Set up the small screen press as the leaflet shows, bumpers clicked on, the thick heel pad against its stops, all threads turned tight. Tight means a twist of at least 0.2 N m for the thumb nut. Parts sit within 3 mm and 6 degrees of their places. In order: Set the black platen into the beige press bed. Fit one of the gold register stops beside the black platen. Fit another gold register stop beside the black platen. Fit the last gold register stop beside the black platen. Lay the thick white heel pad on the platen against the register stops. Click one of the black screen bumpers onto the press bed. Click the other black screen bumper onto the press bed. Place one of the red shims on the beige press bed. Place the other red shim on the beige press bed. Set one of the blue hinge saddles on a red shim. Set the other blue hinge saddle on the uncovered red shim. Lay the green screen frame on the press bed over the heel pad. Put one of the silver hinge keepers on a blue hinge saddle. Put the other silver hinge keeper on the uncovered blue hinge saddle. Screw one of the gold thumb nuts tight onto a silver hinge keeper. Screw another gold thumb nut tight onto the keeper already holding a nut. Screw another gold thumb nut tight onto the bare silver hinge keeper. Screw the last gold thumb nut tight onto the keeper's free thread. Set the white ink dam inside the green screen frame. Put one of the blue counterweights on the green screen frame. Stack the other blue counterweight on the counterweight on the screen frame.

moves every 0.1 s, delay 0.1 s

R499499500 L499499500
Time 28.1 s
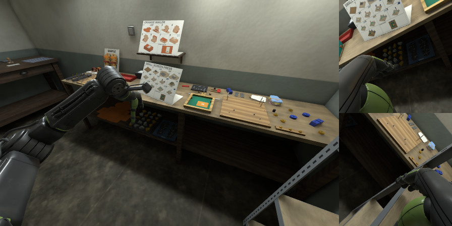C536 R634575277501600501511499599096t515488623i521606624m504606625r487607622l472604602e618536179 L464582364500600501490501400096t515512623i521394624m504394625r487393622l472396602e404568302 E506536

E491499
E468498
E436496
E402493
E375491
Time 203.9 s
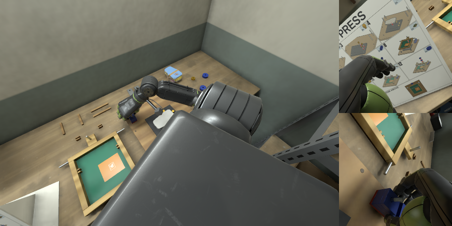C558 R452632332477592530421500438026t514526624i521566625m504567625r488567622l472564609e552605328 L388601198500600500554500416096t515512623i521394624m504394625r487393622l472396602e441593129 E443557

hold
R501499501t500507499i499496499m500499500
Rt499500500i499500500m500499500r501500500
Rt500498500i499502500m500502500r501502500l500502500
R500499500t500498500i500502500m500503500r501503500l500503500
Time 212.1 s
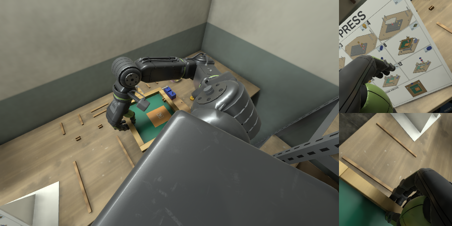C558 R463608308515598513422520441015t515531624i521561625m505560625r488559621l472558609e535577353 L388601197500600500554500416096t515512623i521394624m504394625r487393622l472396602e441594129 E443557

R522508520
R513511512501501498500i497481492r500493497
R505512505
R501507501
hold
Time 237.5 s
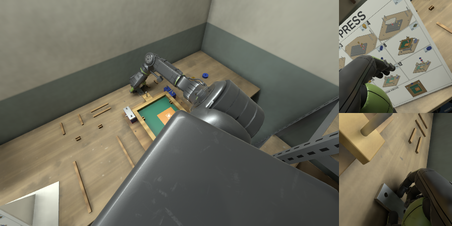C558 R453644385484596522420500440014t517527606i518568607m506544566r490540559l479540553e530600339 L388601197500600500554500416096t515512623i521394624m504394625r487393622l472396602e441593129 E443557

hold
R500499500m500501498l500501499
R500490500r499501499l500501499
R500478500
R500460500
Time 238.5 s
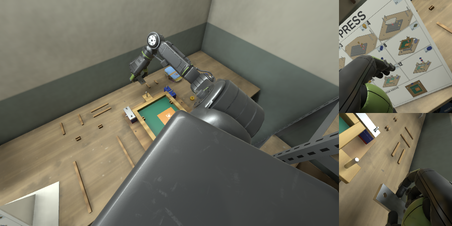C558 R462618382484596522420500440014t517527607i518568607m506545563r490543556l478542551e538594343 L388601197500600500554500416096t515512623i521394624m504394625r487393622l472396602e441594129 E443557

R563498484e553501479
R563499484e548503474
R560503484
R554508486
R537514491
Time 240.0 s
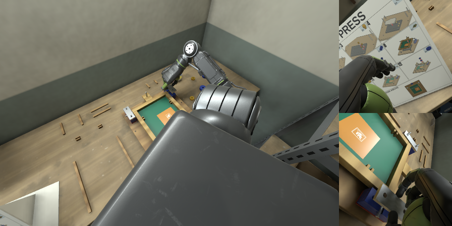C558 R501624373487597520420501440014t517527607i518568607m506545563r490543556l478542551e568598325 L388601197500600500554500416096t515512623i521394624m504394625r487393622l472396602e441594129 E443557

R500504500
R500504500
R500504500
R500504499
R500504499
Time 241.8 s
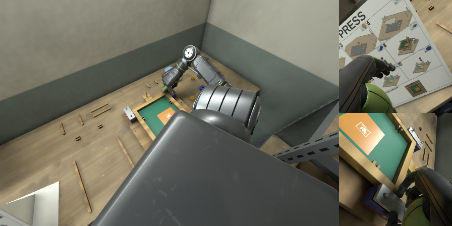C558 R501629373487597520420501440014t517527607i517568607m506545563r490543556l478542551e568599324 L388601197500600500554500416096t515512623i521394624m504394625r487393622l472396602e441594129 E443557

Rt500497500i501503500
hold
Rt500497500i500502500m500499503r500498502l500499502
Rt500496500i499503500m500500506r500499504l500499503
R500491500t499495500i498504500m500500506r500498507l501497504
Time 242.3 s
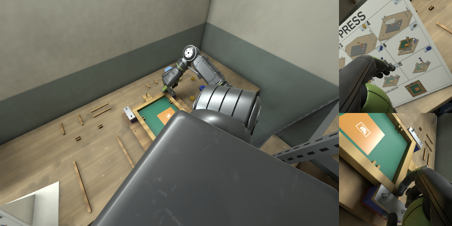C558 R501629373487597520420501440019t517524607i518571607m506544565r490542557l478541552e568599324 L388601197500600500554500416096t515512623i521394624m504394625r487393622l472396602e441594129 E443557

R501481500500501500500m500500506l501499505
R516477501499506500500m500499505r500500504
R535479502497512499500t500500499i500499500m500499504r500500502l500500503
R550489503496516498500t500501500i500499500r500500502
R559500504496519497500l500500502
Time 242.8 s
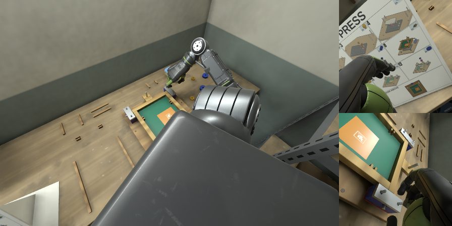C558 R511620373490598519413500450024t516520606i516574607m506543573r490541564l478539558e572598322 L388601197500600500554500416096t515512623i521394624m504394625r487393622l472396602e441594129 E443557

R563508504496520498500r500499501
R563510505496519498500r500499501
R562510505495519498500
R562509505495520498500e521489480
R563509505496520499500e521486482
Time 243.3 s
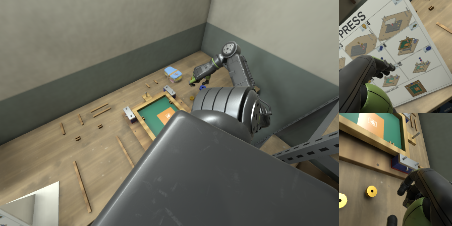C558 R544625376498599513401500484023t516521607i516573607m506543574r490540566l478539560e580599309 L388601198500600500554500416096t515512623i521394624m504394625r487393622l472396602e440594129 E443557

R564509505496520499500
R563510505496519499500
R562510506495519499500
R560510506496519500500
R557511505496518500500
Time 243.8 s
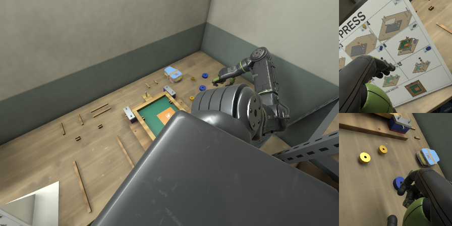C558 R579630378501600504402500520023t516521607i516573607m506543574r490540566l478539560e587593303 L388601198500600500554500416096t515512623i521394624m504394625r487393622l472396602e440594129 E443557

R541514503497514500500
R523516502498510500500
R508513501
R501505501
R499500501500500499500
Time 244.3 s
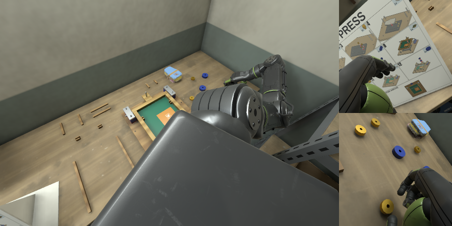C558 R594637379500600500408500538023t516521607i516573607m506543574r490540566l478539560e588590306 L387601198500600500554500416096t515512623i521394624m504394625r487393622l472396602e440593129 E443557

hold
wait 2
R498499500
R497498500
hold
hold
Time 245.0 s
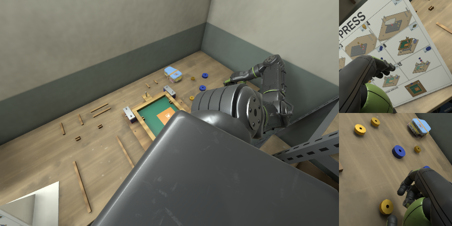C558 R594637379500600500408501538023t516521607i516573607m506543574r490540566l478539560e588590306 L388601198500600500554500416096t515512623i521394624m504394625r487393622l472396602e440593129 E443557

hold
R499507499
R499515499
R498518499
R498516499
R499510498500501500500
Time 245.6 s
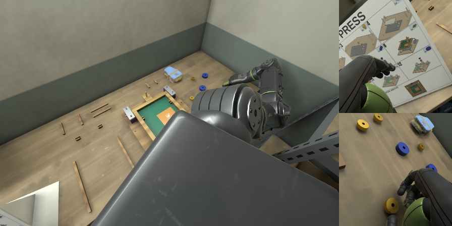C558 R594642379500600500408500538023t516521607i516573607m506543574r490540566l478539560e587591306 L388601198500600500554500416096t515512623i521394624m504394625r487393622l472396602e440593129 E443557

R499503499
hold
Rt501506500i501494500
Ri500498500
Rt500503499i500497499m500500499r500500499l501500499
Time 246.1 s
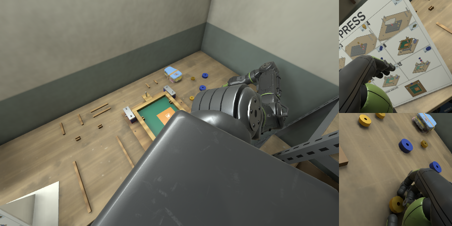C558 R594645378500600500408500539019t517523607i517570608m506543574r490540566l478539560e587592306 L388601198500600500554500416096t515512623i521394624m504394625r487393622l472396602e440593129 E443557

Rt501506499i501495500m500500501r500500501l501500500
Rt500501500i500495501m500500501r500500501
Rt500501501i500496501
Rt500497500i500499500
Rt500500499i500498498m500500499r500500499l500500499
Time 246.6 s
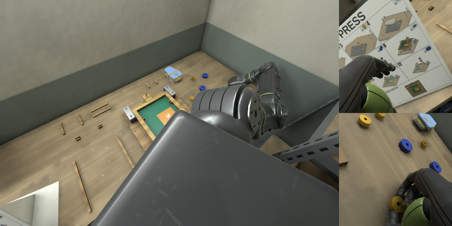C558 R594645378500600500408500539012t517527607i517566608m506543574r490540566l479539560e587592306 L388601198500600500554500416096t515512623i521394624m504394625r487393622l472396602e440593129 E443557

Rt500503498i501496497m500500497r500500497l500500497
Rt501505498i501494498
Rm500500497r500500497l501500497
Rt501504499m500500497r500500497
Rt500505499i501495499m500500497r500500497l501500498
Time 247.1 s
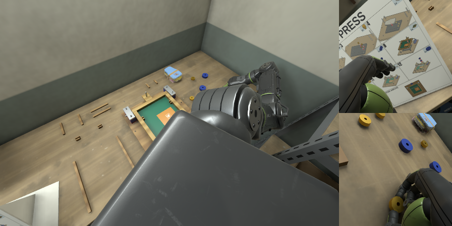C558 R594645378500600500408500539010t518528606i518564607m506543571r490540563l479539556e587592306 L388601198500600500554500416096t515512623i521394624m504394625r487393622l472396602e440593129 E443557

Rm500500497r500500497l500500498
Ri501494498m500500497r500500497l500500498
R499498500
R499490500m500500497r500501498l500501498
R497481500500499500500
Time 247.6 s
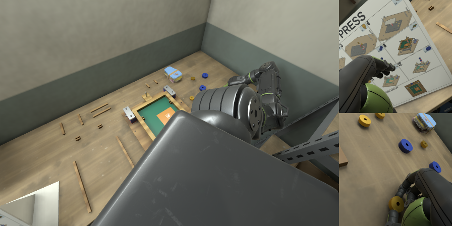C558 R594644378500600500408500539010t518529606i518564608m507543566r491540559l479540553e587592306 L388601198500600500554500416096t515512623i521394624m504394625r487393622l472396602e440593129 E443557

R485471500500493500500
R470467500500486500500m500501498r499501499l500501499
R454474500500481500500
R444485499500479500500
R439489499499478500500m500501499r500501499l500501499
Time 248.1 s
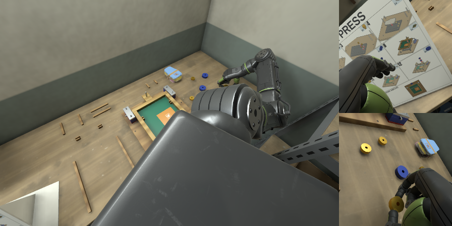C558 R579631378501600500402501518010t518529606i518564608m507544563r490541557l478541551e588591306 L388601198500600500554500416096t515512623i521394624m504394625r487393622l472396602e440593129 E443557

R439490499499477500500e494499515
R439490499500477501500e498490518
R439491498500478501500e496489521
R439491499500478500500
R439491500499478501500
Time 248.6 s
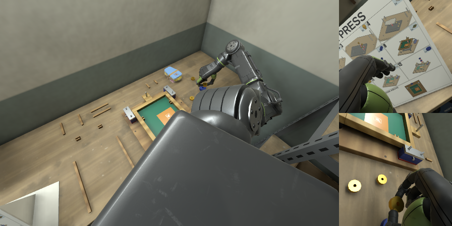C558 R547627378501600500403501477011t518529606i518564608m506545562r490542556l478542551e585589314 L388601198500600500554500416096t515512623i521394624m504394625r487393622l472396602e440594129 E443557

R438491500499478501500
R439491499500478501500
R438490499500477501500
R440491500500478501500
R448493500500481501500
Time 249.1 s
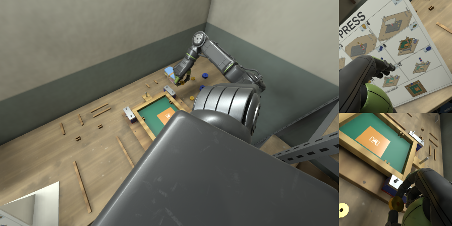C558 R515622377501600500421501439011t518529606i518564608m507545562r490542556l478542551e574583332 L388601197500600500554500416096t515512623i521394624m504394625r487393622l472396602e440594129 E443557

R455496500500484501500
R465500500500487501500
R477508500501491501500e480500511
R489511500501495501500e489504504
R496506500500498501500e495503501
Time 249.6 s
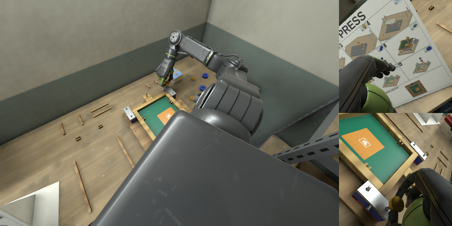C558 R497623377501600501438501421011t518529606i518564608m507545562r490542556l478542551e560578345 L388601197500600500554500416096t515512623i521394624m504394625r487393622l472396602e441594129 E443557

hold
hold
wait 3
R501499499
hold
R501499499
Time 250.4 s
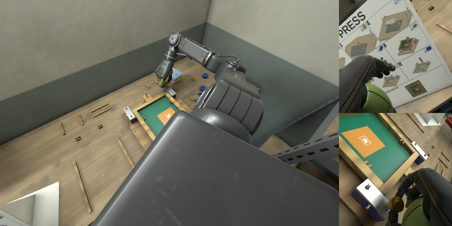C558 R496624377500600500439501421011t518529606i518564608m507545562r490542556l478542551e559578346 L388601197500600500554500416096t515512623i521394624m504394625r487393622l472396602e441594129 E443557

hold
hold
R500499500
R501500500500500501500
R502500500500500502500
R502502500
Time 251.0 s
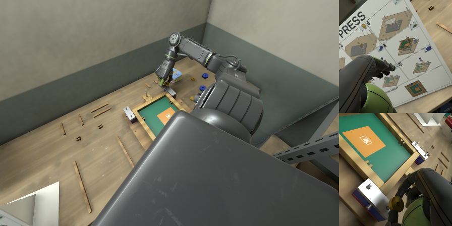C558 R497625377499600500439500421011t518529606i518564608m507545562r490542556l478542551e559578345 L388601197500600500554500416096t515512623i521394624m504394625r487393622l472396602e441594129 E443557

R501503500
R500503500
R499503500
R500504500
R500504499
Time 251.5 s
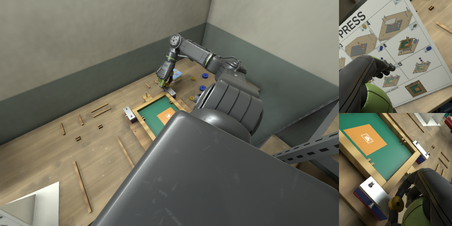C558 R497627377499600500439499421011t518529606i518564608m507545562r490542556l478542551e560579345 L388601197500600500554500416096t515512623i521394624m504394625r487393622l472396602e441594129 E443557

R500503499
R500503499
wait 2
R500499500
hold
Rt499503499i501494497r500501500
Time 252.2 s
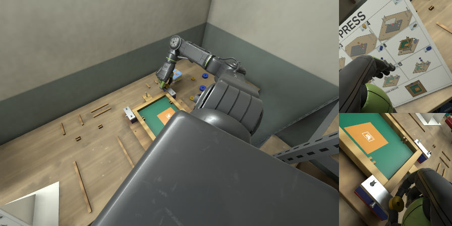C558 R497628377499600501439500421011t517529607i518565608m507545562r490543556l478542551e559580345 L388601197500600500554500416096t515512623i521394624m504394625r487393622l472396602e441594129 E443557

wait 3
Rt500502499i501496498
Rt500501500i500499500
Rt500498500i500502500
Rt499496501i499503500
Rt499493501i499506500m500499502r500499501l500499501
Rt499494500i499506500m500499506r500498504
Rt500497499i500504500l501498505
Rt500500499i500501500m500500506r500499507l500499503
R501499501m500500506l501499506
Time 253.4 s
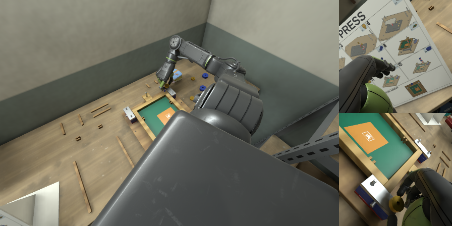C558 R497628377499600500439499421022t516522607i517572608m507544567r490541559l478541553e559580345 L388601197500600500554500416096t515512623i521394624m504394625r487393622l472396602e441594129 E443557

R504498504500500499500r500500504
R503498509m500499503r500500502l501499504
R499499516501500499500
R491499511i500498499m500500501r500500501
R482500491i500495499
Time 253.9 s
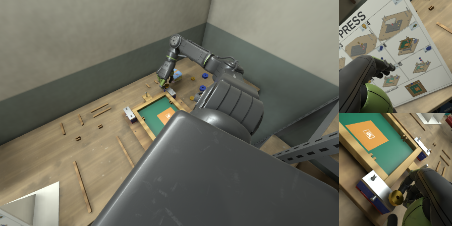C558 R497628381500600501439500421022t517522606i516575609m507543574r490540565l479539559e557580346 L388601198500600500554500416096t515512623i521394624m504394625r487393622l472396602e441594129 E443557

R482500476
R500499481i500499500
R514498489i500501500
R516499485i500501500
R515500486t505502499
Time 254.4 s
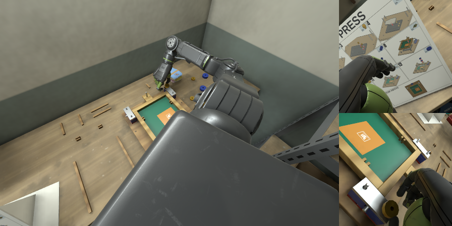C558 R495628375500600502439501421021t513521607i517571608m506544574r490540566l479539559e559580344 L388601197500600500554500416096t515512623i521394624m504394625r487393622l472396602e441594129 E443557

R519499505
R517498521t502503499
R500499517t500501500
R486500511t499500500
R484499516t499499500
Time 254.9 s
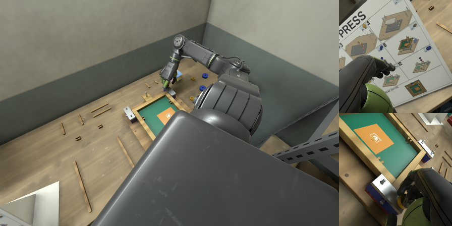C558 R501628378500600501439500421020t518523606i517573608m506544574r490540566l479539559e561579345 L388601198500600500554500416096t515512623i521394624m504394625r487393622l472396602e441594129 E443557

R486500513i499496499
R481500492500500500500
R483500477i500496499
R499499481i500499500
R514498489i500501500
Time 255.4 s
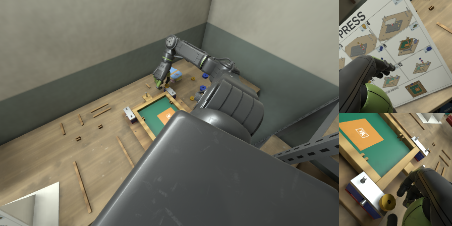C558 R492628377500600501439501421020t517522606i517571607m506544574r490540566l479539559e556581345 L388601197500600500554500416096t515512623i521394624m504394625r487393622l472396602e441594129 E443557

R516499485e522490494
R515500486t504501500
R519499504t504503499
R516498521
R500498518t500501500
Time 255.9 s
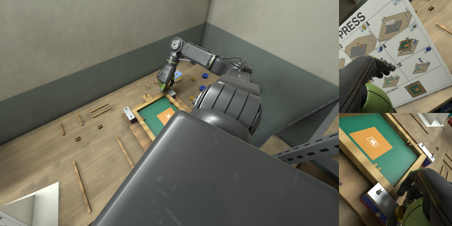C558 R500628374500600501439500421021t517522607i517572607m506544574r490540566l479539559e563578343 L388601197500600500554500416096t515512623i521394624m504394625r487393622l472396602e440594129 E443557

R486500511t499500500
R485500516
R485500513i499496500
R481500492i500494500
R483500477
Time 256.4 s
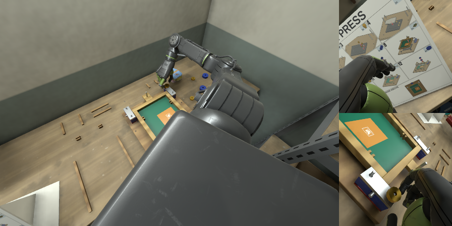C558 R496628382500600501439500421021t517523606i516574608m506544574r490540566l479539559e555580347 L388601198500600500554500416096t515512623i521394624m504394625r487393622l472396602e441594129 E443557

R500499480i500499500
R514498489i500501500
R515499485
R514499486
R519499504t504503499
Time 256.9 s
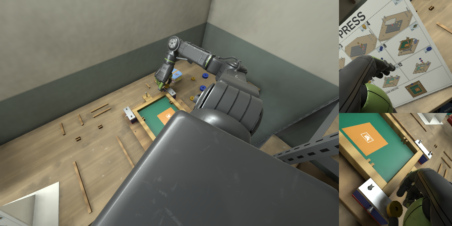C558 R496628374500600502439501421022t514520608i517571608m506544574r490540566l479539559e561579344 L388601197500600500554500416096t515512623i521394624m504394625r487393622l472396602e441594128 E443557

R517498520t502502499
R500498517t500500499
R486500511t499500500
R484500516
R485500513
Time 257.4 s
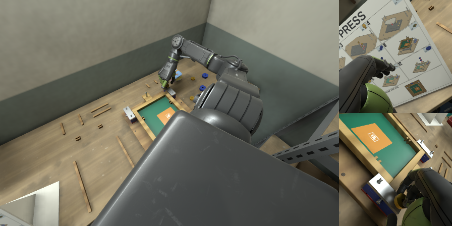C558 R499628379500600500440500420022t517523606i517574608m506544574r490540566l479539559e559578346 L388601198500600500554500416096t515512623i521394624m504394625r487393622l472396602e441594129 E443557

R481500493i500495498
R483500477
R500499481i500499500e514495496
R514498488i500501501
R516499485
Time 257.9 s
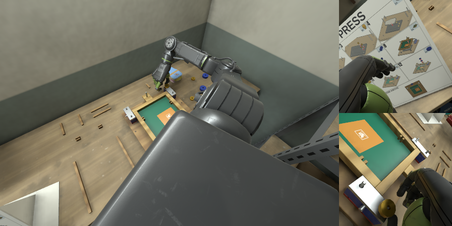C558 R493629376500600501439501421021t515522607i517571607m506544574r490540566l479539559e557580346 L388601197500600500554500416096t515512623i521394624m504394625r487393622l472396602e441594129 E443557

R515499486t504501499
R519499504t504503498
R516497521
R500498518t500501500
R486500511t499500501
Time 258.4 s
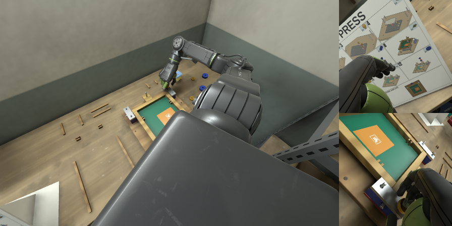C558 R501628377499600501439500421020t518523606i517572608m506544574r490540566l479539559e563576345 L388601197500600500554500416096t515512623i521394624m504394625r487393622l472396602e441594129 E443557

R484500516t499499500i499498499
R486500513i499496499
R481500492i500494499
R483500476i500496499
R499499480i500499500
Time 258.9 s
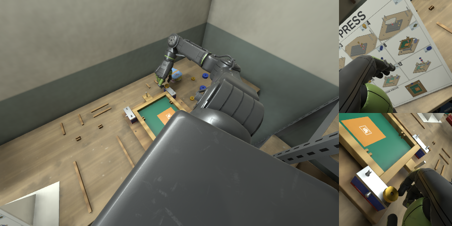C558 R494629380500600501439501421021t517522606i517571608m506544574r490540566l479539559e555579347 L388602197500600500554500416096t515512623i521394624m504394625r487393622l472396602e441594129 E443557

R514498488i500501500
R516499485t502501500
R510499480t504502500
R503499484t504503499
hold
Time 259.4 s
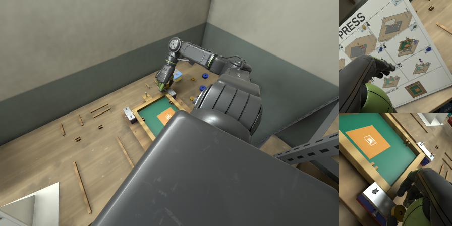C558 R497629371500600501439501421022t517520607i517571608m506544574r490540566l479539559e563577343 L388601197500600500554500416096t515512623i521394624m504394625r487393622l472396602e441594128 E443557

Rt500503499
hold
hold
R512500517t498501500
R520499530500500499500
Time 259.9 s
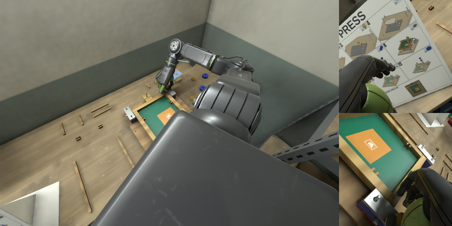C558 R497629370500600501439500421020t519523606i517571608m506544574r490540566l479539559e564577343 L388601197500600500554500416096t515512623i521394624m504394625r487393622l472396602e441594129 E443557

R507499523
R489500511t499499500
R484500513
R486499517t500499500
R482500500500500500500i500494499
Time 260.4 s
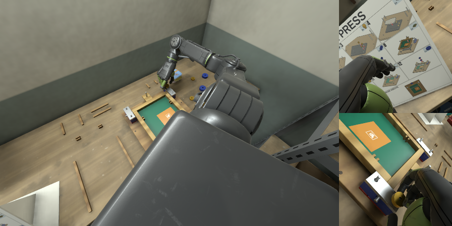C558 R498629381500600501439501420022t517523606i517576609m506544574r490540566l479539559e557578347 L388601198500600500554500416096t515512623i521394624m504394625r487393622l472396602e441594130 E443557

R480501479i500494498
R494500477i500499500e512498496
R512498487
R517498488
R514499484i500501500
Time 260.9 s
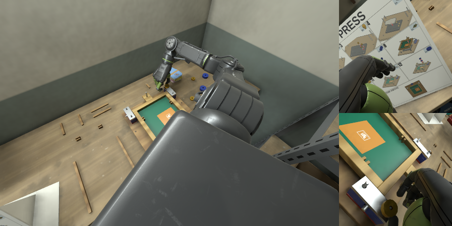C558 R494629376500600501439501420021t514521607i517571608m506544574r490540566l479539559e559578346 L388601197500600500554500416096t515512623i521394624m504394625r487393622l472396602e441594129 E443557

R517499499t504502499
R519498518
R506498520t500501500
R489500511t499500500
R483500514
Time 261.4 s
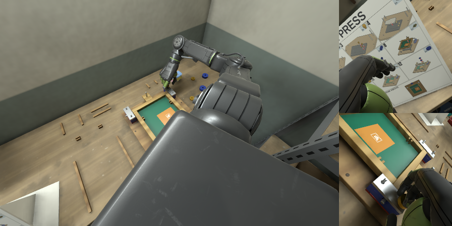C558 R502629378500600500440500420021t518522606i517573608m506544574r490540566l479539559e562576346 L388601198500600500554500416096t515512623i521394624m504394625r487393622l472396602e441594129 E443557

R486500517i499496500
R483500500i500494499
R480500479
R494499478i500499499
R512498487i500501500
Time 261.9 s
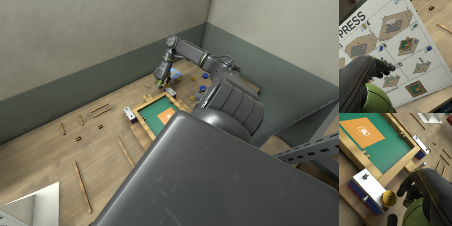C558 R493629378500600500440501420020t517522606i517570608m506544574r490540566l479539559e555579346 L388601197500600500554500416096t515512623i521394624m504394625r487393622l472396602e441594129 E443557

R516499487
R514499484e520488495
R517499499t504502499e512489498
R519498519
R506498520t501501499
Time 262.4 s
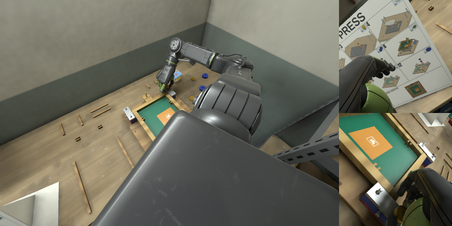C558 R499629373500600500440500420021t517522607i517571607m506544574r490540566l479539559e563575344 L388601197500600500554500416096t515512623i521394624m504394625r487393622l472396602e441594129 E443557

R489500511t499500500
R484500514
R486500517
R482500500i500494499
R479500479i500494499
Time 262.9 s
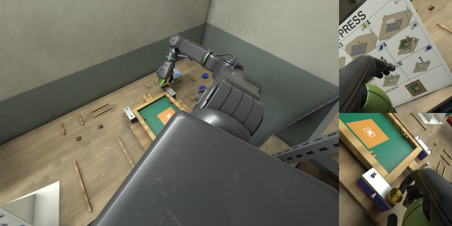C558 R497629382500600500440500420022t517522606i516575608m506544574r490540566l479539559e556578348 L388602198500600500554500416096t515512623i521394624m504394625r487393622l472396602e441594129 E443557

R494499478i500498500
R512499488i500501500
R517499487
R514499484t503501500
R517499499t504502499
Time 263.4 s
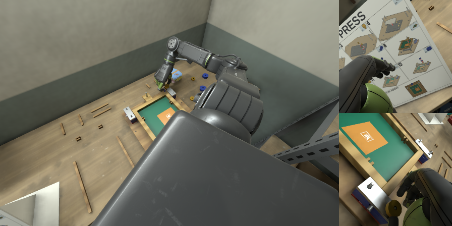C558 R496629375500600501439501420022t514521607i517571608m506544574r490540566l479539559e561577345 L388602197500600500554500416096t515512623i521394624m504394625r487393622l472396602e441594129 E443557

R519498519t502503499
R506498520t500501499
R489500511t499500500
R483500513
R485500517i499496499
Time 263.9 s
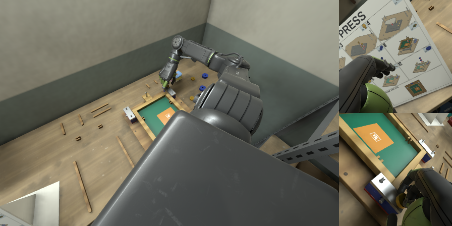C558 R500629379500600500440500420022t517523606i517575608m506544574r490540566l479539559e560576347 L388602198500600500554500416096t515512623i521394624m504394625r487393622l472396602e441594130 E443557

R482500500i500494499
R480500479i500494499
R494499478i500499500e513496496
R512498488i500501500
R517499487
